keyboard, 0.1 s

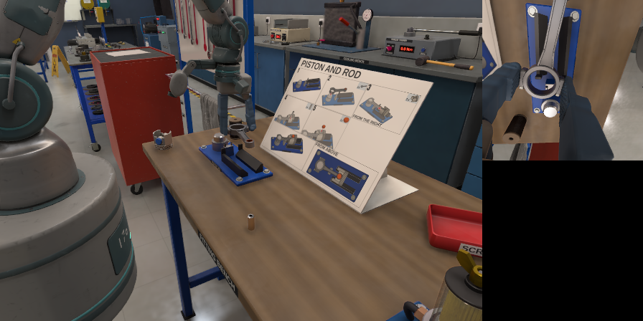R -49 307 822, -7 100 -3, -96 -7 -27, 61. Camera 417, -1 44 90, 100 3 0

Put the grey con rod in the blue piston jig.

> a11 w15 q2 x11
